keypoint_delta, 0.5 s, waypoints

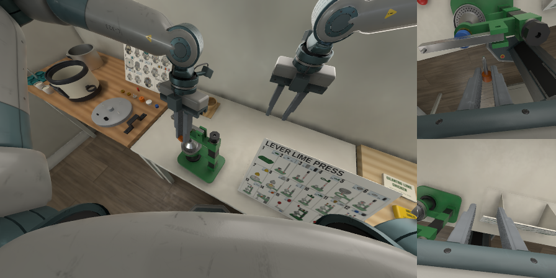R 230 351 322, 0 100 0, 92 0 -40, 42. L -86 389 256, -14 96 -23, 83 -1 -56, 18. Base. Camera 702, 0 85 53, 100 0 0

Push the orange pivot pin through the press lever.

R500500500 L529523487480497498510497477 B500500500
